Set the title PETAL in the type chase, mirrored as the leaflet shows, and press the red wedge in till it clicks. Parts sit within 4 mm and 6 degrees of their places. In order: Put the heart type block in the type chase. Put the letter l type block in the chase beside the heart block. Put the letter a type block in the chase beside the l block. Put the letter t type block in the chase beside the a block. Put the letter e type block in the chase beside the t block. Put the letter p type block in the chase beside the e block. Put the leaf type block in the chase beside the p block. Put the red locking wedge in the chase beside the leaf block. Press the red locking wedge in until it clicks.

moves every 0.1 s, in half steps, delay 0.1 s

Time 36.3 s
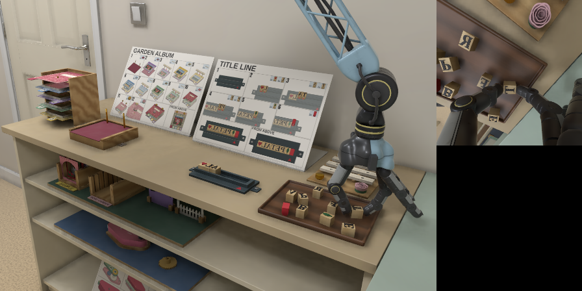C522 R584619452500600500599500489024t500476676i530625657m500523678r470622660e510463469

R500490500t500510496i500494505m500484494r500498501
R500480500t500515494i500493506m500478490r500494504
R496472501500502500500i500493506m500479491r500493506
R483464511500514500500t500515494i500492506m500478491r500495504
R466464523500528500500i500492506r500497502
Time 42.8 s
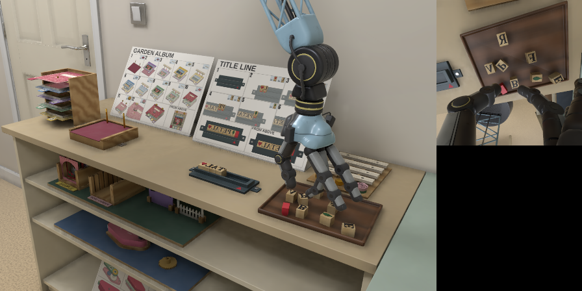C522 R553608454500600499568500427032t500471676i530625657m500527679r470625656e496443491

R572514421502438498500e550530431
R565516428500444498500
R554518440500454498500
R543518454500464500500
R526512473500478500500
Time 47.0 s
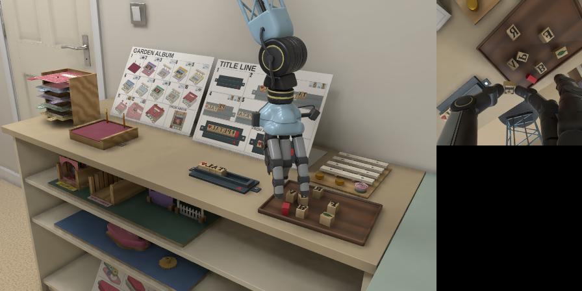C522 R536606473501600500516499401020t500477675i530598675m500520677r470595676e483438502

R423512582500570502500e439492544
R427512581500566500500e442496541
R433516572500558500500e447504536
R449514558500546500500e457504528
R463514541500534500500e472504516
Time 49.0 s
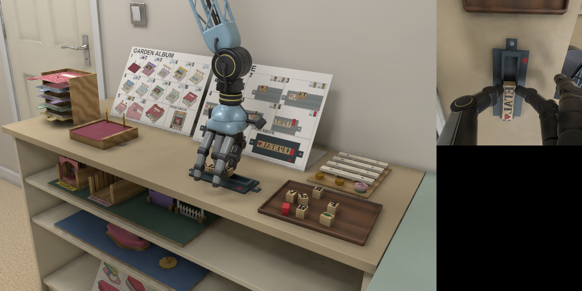C522 R510616500498600498443497418020t500477675i530598675m500520677r470594676e463443516

R500508500
R500506500
R500502500
hold
hold
R500502500t500508497m500486495
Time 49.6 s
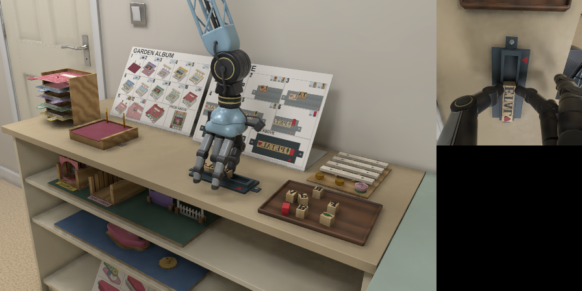C522 R510617500498600498443497418020t500477675i530598675m500521677r470594676e463444516

R500504500t500501500m500497500
Rt500499500m500501500
hold
Rt500499500m500501500
R500502500t500499500
Rt500497500i500502499m500503500r500502499
R500500500t500497500
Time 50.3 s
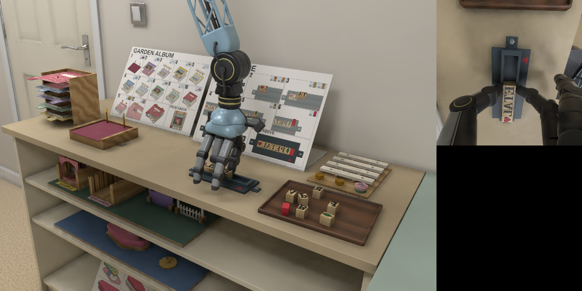C522 R510618500498600498443497418025t500475675i530598675m500523678r470594676e463444516

R500496500t500497500m500503500
R500490500i500502499r500503499
R500478500i500513492r500515492
R503468497i500519488r500520489
R520466484500494500500i500518487r500516490
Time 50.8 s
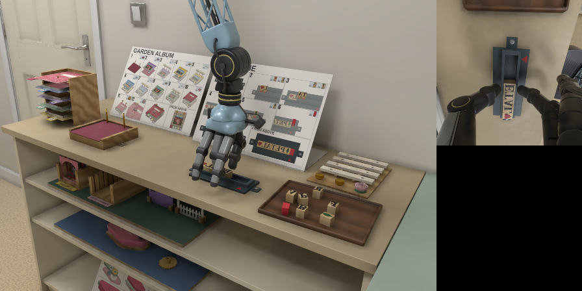C522 R510615500499600498443497418031t500472676i530606671m500526678r470604671e463442516

R539470470500486500500i500512491r500513490e519480488
R559480455500480500500t500499500i500508493r500510492e535496479
R569488445500476500500m500501500e550498468
R581492440502472500500i500502498e562504458
R586500433502470500500r500502498e565514453
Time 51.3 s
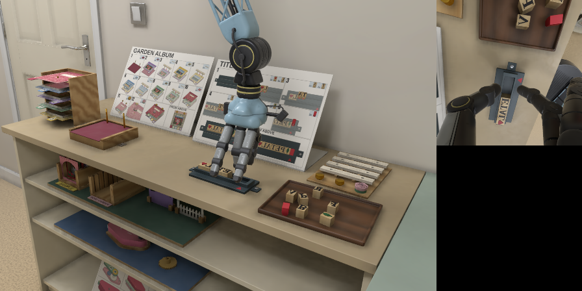C522 R523609490499600498457498410032t500471676i530621661m500527678r470623658e470438512

R590502433502470498500i500503497r500501499
R587510431502470498500i500505496e562528450
R583510436502472498500
R574514442500474500500
R562516452500478498500
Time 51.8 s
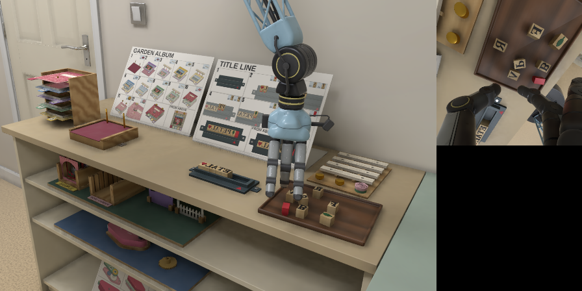C522 R547611473499600499484499401033t500471676i530622659m500527678r470624657e487444499

R548514465502484498500
R527508479500492498500
hold
hold
R500500502500500500500
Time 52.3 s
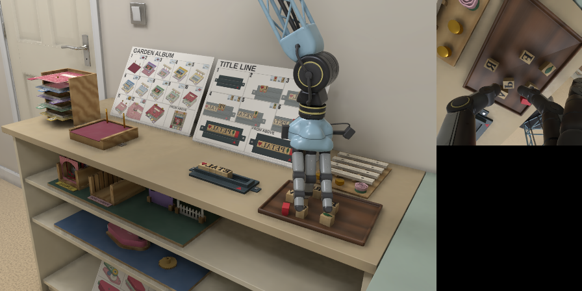C522 R555613466500600500494500400033t500471676i530623658m500527678r470624657e495449491

hold
hold
R500504500
R500512500
R500520500
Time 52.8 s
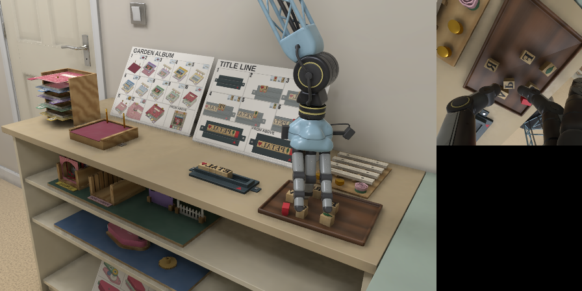C522 R555614467500600500494500400033t500471676i530623658m500527678r470624657e495449491

R500522500
R500518500
R500512500
hold
hold
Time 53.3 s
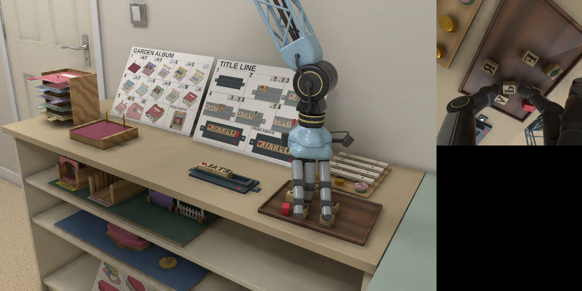C522 R556618467500600500494500400033t500471676i530623658m500527678r470624657e495453490

hold
R500502500t500503500i500502498m500497500
Rt500504500m500495500e495504505
Rt500504500
Rt500504500i500502498m500495500
Rt500504500m500495500
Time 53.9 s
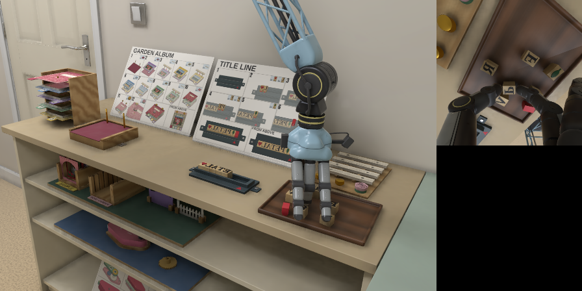C522 R555619467500600500494500400026t500474676i530623659m500523678r470624657e495454491

Rt500501500m500499500
R500496500t500504498i500501499m500492497r500498502
R500490500t500510496i500498502m500484493r500494505
R500480500t500515494i500494505m500477490r500493506
R498470502500498500500t500514495i500492507r500492506
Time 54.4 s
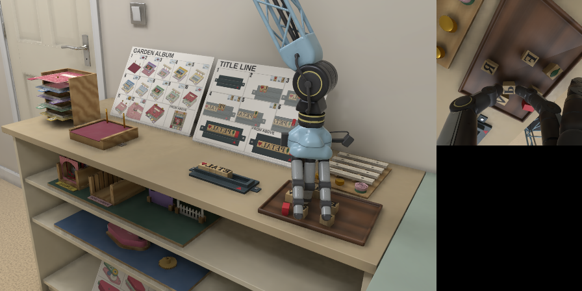C522 R555618467500600500494500400021t500476675i530621660m500521677r470623659e495453491

R490464508500480500500i500491506r500492506
R478464516500460500500i500493505r500492506
R468466526500440500500i500493505r500492505
R459472530500426500500i500492505r500492505
R452480535500416502500i500495503r500492505e514440481
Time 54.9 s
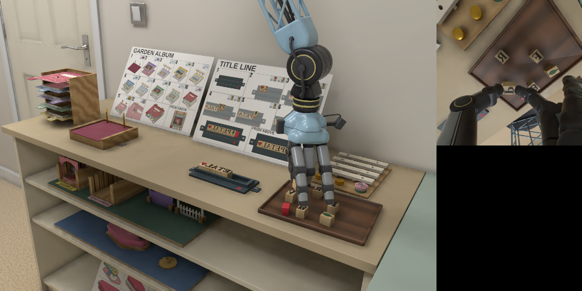C522 R551609470500600500521500402020t500477675i530610669m500520677r470611668e494442492

R449486538498408502500i500499500r500492505e526438465
R448490540500404500500i500498501r500492505e521452470
R446496544500402502500i500496502r500492504e510466482
R441500547500400502500e507476487
R439504546500396502500e504482491
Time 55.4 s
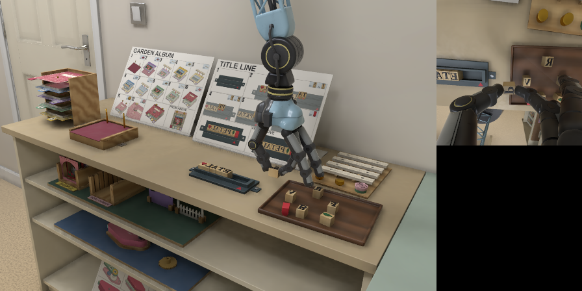C522 R537606480500600500588500453020t500477675i530603673m500520677r470599675e498428486

R440508542500396502500i500497501r500498501e504490493
R442510543500398500500e498494502
R446512542502406500500i500497501
R451516537500416502500i500496502
R461516528500430500500
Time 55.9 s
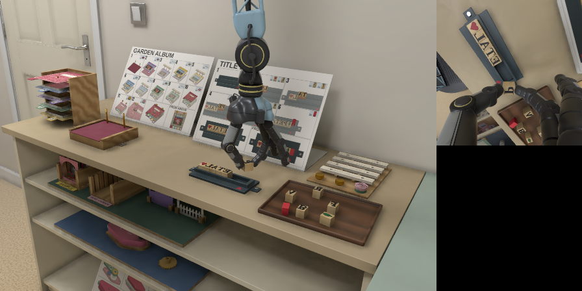C522 R521608492500600500589500545020t500477675i530598675m500520677r470595676e499425485

R468514524500444500500
R481510514500466500500
hold
hold
hold
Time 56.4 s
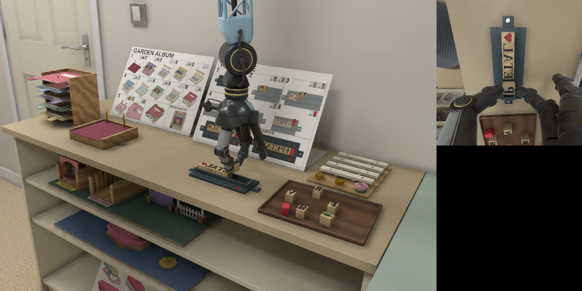C522 R514611497500600500562500578020t500477675i530595676m500520677r470595676e496428488

R501510494502500498500
R504520493504498499500
R504522493
R500516498
R495512503
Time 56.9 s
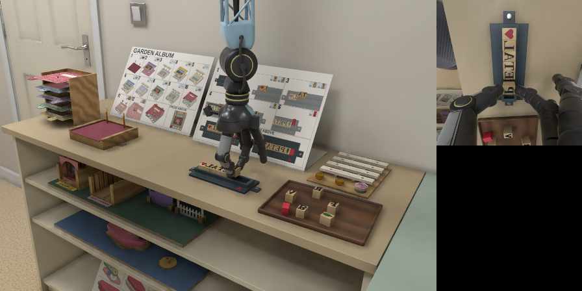C522 R515614496501600502562498579020t500477675i530595676m500520677r470595676e500431485

R495510505500500498500
R497508503
R498506502
R498506500
R500508500
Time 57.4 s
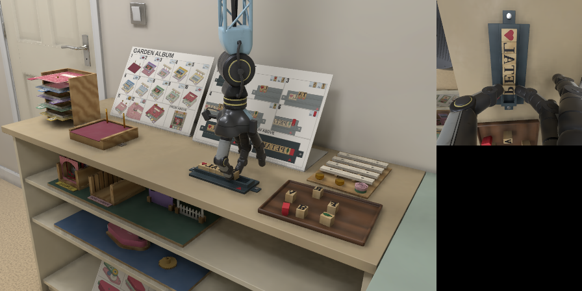C522 R514617496501600502562498579020t500477675i530595676m500520677r470595676e499433486

hold
hold
R498504498t500510496m500484494
Rt500503499m500494498
R498506498t500499500m500500501
Rm500501500
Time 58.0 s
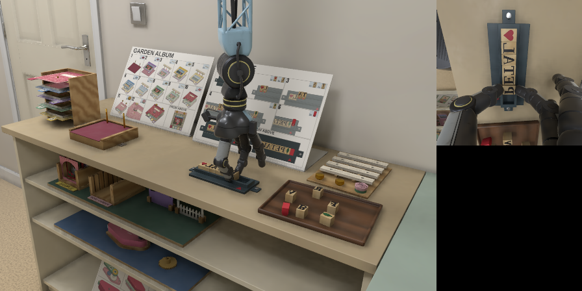C522 R514618497502600502562497579021t500477675i530595676m500521677r470595676e500434485

Rt500499500
Rt500499500m500501500
Rt500498500m500502500
R500500500t500498500
R500496500t500498500m500502500
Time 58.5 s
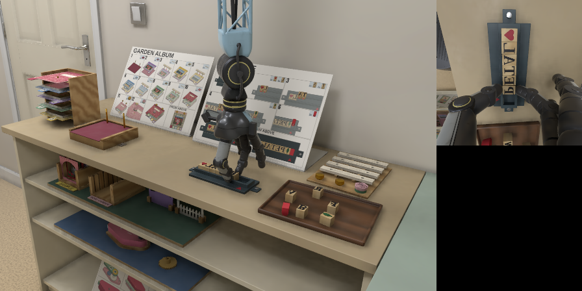C522 R514618497502600502562497579025t500474675i530595676m500522677r470595676e500434485

R500490500m500502500
R500478500i500510495m500502500r500510495
R503468497500502500500i500517491m500502501r500517491
R516466481500516500500t500499501i500522486r500519489
R533470462500532502500i500519487r500516489
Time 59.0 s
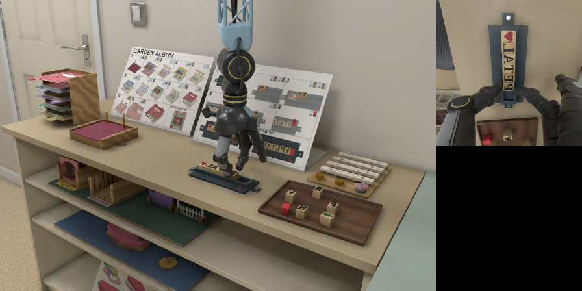C522 R514614496502600502562497578030t500472675i530603673m500525677r470603673e499430485

R551476445500548502500i500511491m500501500r500511491
R561484433500558502500i500508493r500510492
R572490423500568502500r500507494
R580494415500574502500
R585500410500578502500i500502499r500501499e524514464
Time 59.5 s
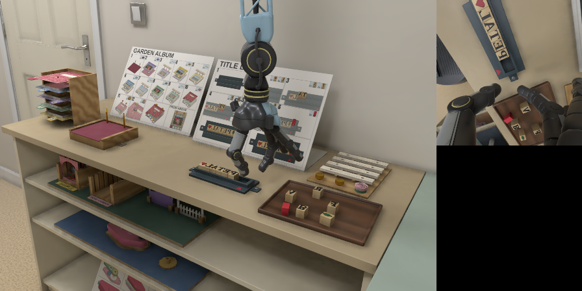C522 R528608482501600501591498542032t500471676i530623658m500527678r470624658e506425475

R585504408500580500500r500503497e518518473
R583506409500580500500e518528475
R580510413500578500500
R577514418500570500500
R569516427500562500500
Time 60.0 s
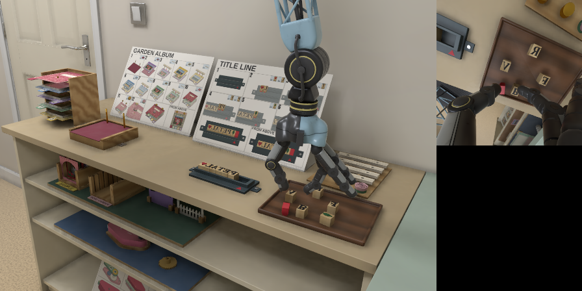C522 R551610458500600500595500469032t500471676i530625657m500527678r470622659e512432467

R554516440500552500500
R540514455500540498500
R523508476500522498500
hold
hold
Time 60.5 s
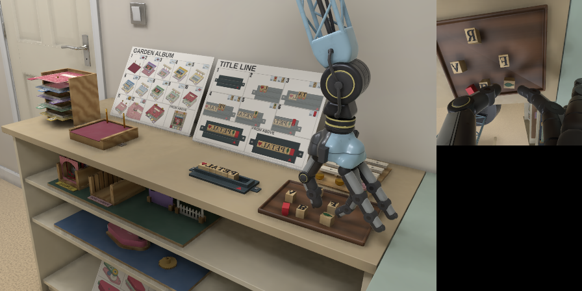C522 R565613444499600500573501432032t500471676i530625657m500527678r470622659e515442463

hold
R498506500
R496512499498498500500
R496520499
R498522502
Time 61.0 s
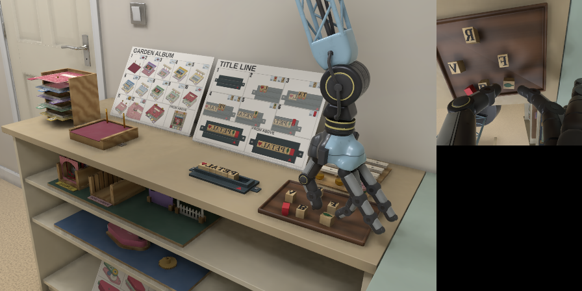C522 R564614444500600500573500432032t500471676i530625657m500527678r470622659e515443463

R500520500
R500512500
hold
R500502500
hold
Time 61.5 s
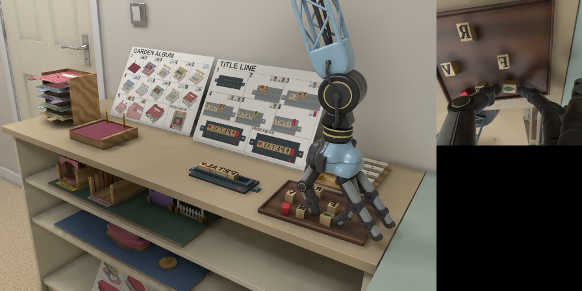C522 R564619444500600499574500432032t500471676i530625657m500527678r470622659e515446463

hold
Rt500502500m500499500r500503497
R500502500t500505500m500495500
Rt500505500
Rt500505500m500495500r500503497
Rt500505500m500495500
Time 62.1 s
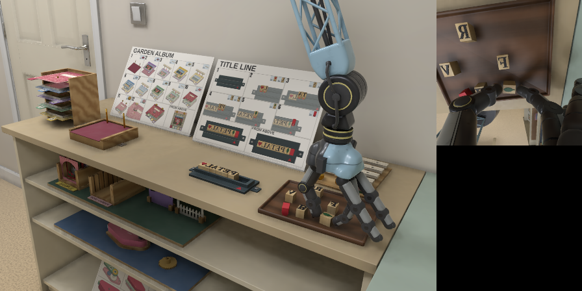C522 R564619444500600499574500432026t500475676i530625657m500524678r470622660e515447463

R498498500t500503499m500497499
R498494500t500508497i500497502m500488496r500501499
R500490500t500513495i500493506m500479492r500497502
R500480500t500514494i500493506m500477490r500493505
R497470503500502500500t500515494i500492506m500476490r500493506e496474511
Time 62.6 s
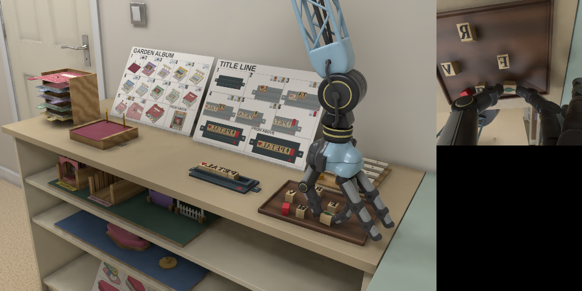C522 R564618444500600500574500432021t500478676i530622660m500522678r470619662e515446463

R486464517500514500500i500492506r500496503
R470462534500528500500i500492506r500498501
R455466550500542500500i500492505
R444470562500552500500i500492505r500497502
R435480572500560502500i500492505r500495503e451478575
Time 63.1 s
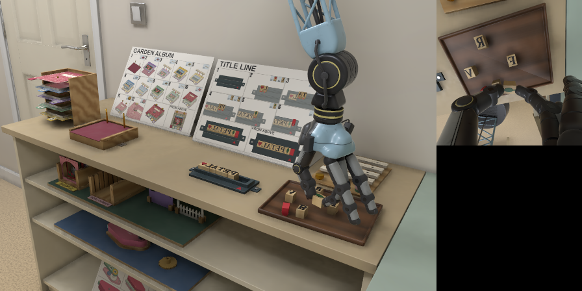C522 R558609450501600500559499419020t500478675i530610668m500521678r470609669e511436470

R430490579500564502500i500492504r500495503e441486583
R425496584500568500500e440494581
R425500584500570500500i500496502r500497502e436496578
R425508582500570502500i500495502r500497502e435502574
R427512581500566502500e436510568
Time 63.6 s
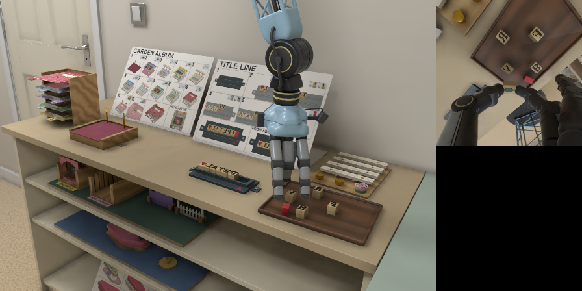C522 R539606471500600500502500400020t500478675i530599674m500521678r470604673e496431490

R433514574500562500500r500499500e443510557
R441516567500556500500e446510550
R451516555500546500500e454516541
R463514541502534500500r500498501e465510529
R479508522502518500500e483508515
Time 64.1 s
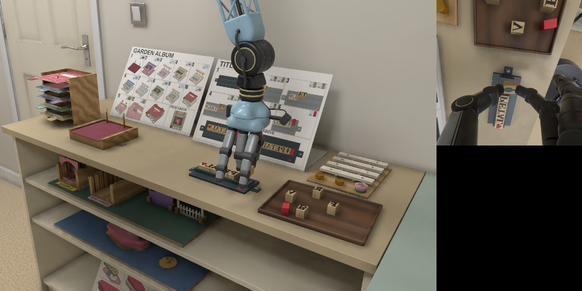C522 R522610489500600499449499414020t500478675i530595676m500521678r470602674e480434505

R492502507r500496502e495500503
Re502500498
hold
R500500500500500500500
R498504500
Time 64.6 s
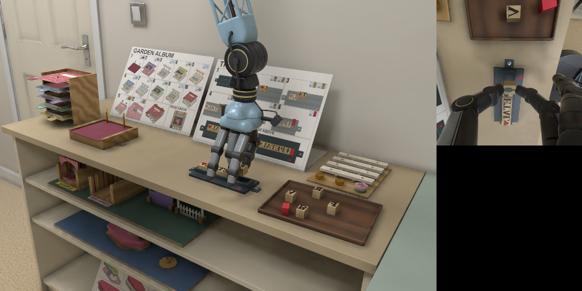C522 R519611492500600500442500418020t500478675i530595676m500521678r470598675e478434506

R499510506497502503500
R497518512495502505500r500498500
R498520510
R499516506
R498512498r500499501
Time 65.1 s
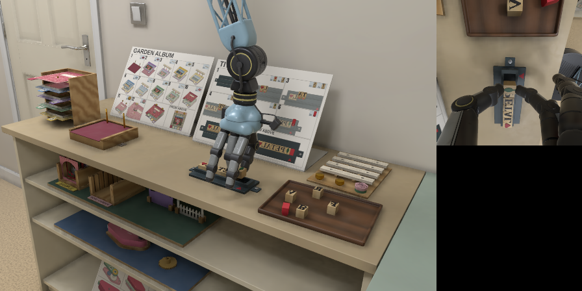C522 R518614494497600497441496419020t500478675i530595676m500521678r470596676e474440509

R498510502500500500500
R495508503
R495506503
R498504500
R500504500
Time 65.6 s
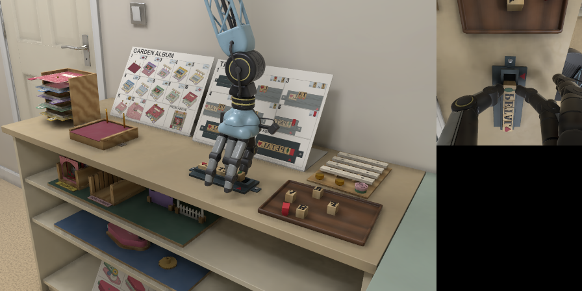C522 R517617494497600497441496419020t500478675i530595676m500521678r470595677e474442509

hold
hold
hold
R500502500t500507498m500488496
Rt500501500m500499500
R500504500t500499500m500501500
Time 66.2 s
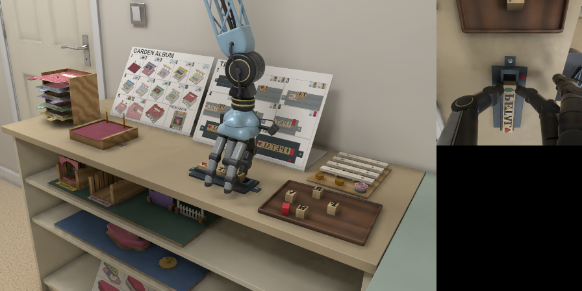C522 R517618494497600497441496419021t500478675i530595676m500522678r470595677e474443509

hold
Rt500499500m500500499
Rt500499500
R500500500t500496500m500503500
Rt500495500
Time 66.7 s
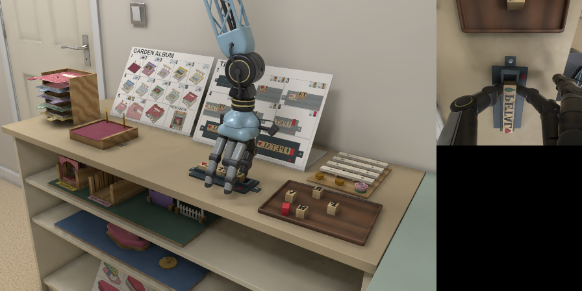C522 R517618494497600497441496419025t500476676i530595676m500524678r470595677e474443509

R500496500m500503500
R500490500i500508496m500501500r500508496
R500478500i500516491r500517491
R503468497i500517491r500521487
R513466478500494500500i500516490r500519487
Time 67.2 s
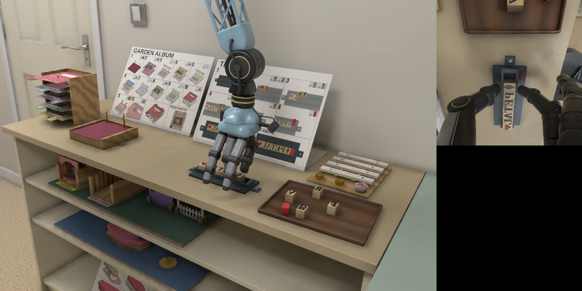C522 R517615494498600497441496419032t500471676i530605671m500527678r470606671e474441509

R526472454500488500500i500514490r500514489
R541480433500484500500i500511491
R548488418502482498500r500505496e563486446
R552498411502480498500i500504496e569494437
R555504407502480498500
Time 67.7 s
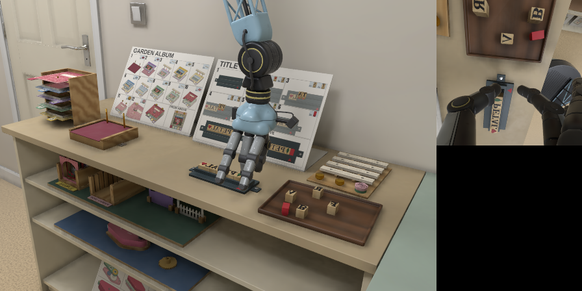C522 R527609479499600498452498412032t500471676i530623658m500527678r470624658e484434501

R554510409502480498500r500501499
R551516415502480498500
R542516429502482498500e544518446
R533516444500488500500e531518460
R517510469500494500500e517512477
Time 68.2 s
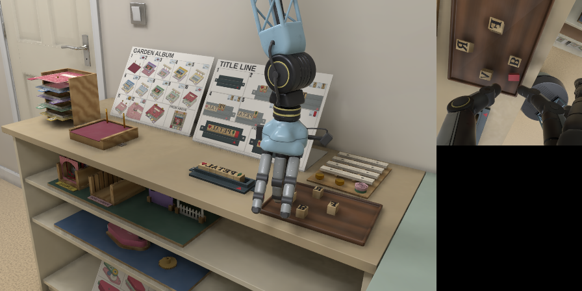C522 R540613458500600500469500405032t500471676i530624657m500527678r470623658e502436483

Re506500491
hold
hold
R502506500
R502514500
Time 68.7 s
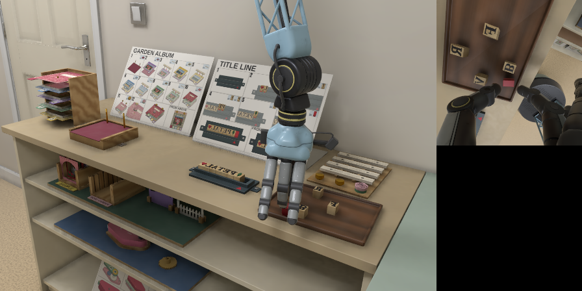C522 R542613455500600500471500404032t500471676i530624657m500527678r470623658e504438480

R500520502
R500524502
R500520500
R500512500
hold
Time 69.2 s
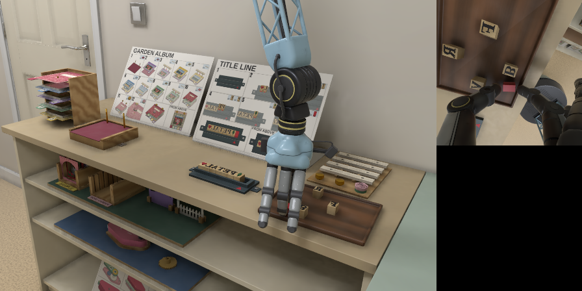C522 R542619456500600500470500404032t500471676i530624657m500527678r470623658e505442480

R500502500
Rm500501501
hold
Rt500501500m500500501
R500504500t500505500m500496500
R500506500
Rt500505500m500496500
